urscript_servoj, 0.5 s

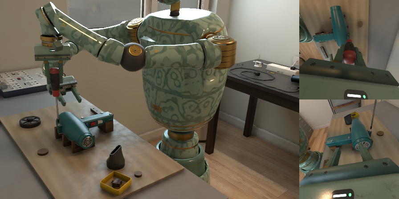R joints 77 61 -87 99 -50 57 -104, 473 -155 119, -2 91 -42, 100 2 1, 56. L joints 94 -17 -44 44 117 -159 -174, 569 -55 252, 1 1 -100, 93 -37 0, 29. Torso joints 277. Base. Camera 913 911 586, -57 -73 -37, -80 60 4
servoj([1.3399, 1.0621, -1.5114, 1.7360, -0.8725, 0.9914, -1.8074]) # right
rq_move(125) # right
servoj([1.6485, -0.3016, -0.7653, 0.7697, 2.0420, -2.7716, -3.0310]) # left
rq_move(188) # left
set_torso([0.277])
set_base([0.000, 0.000, 0.0000])

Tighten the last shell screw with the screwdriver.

servoj([1.3412, 1.0640, -1.5110, 1.7388, -0.8727, 0.9911, -1.8060]) # right
servoj([1.7486, -0.2146, -1.0639, 0.7918, 2.1677, -2.4906, -2.5517]) # left
rq_move(252) # left
set_base([0.000, 0.000, 0.0001])
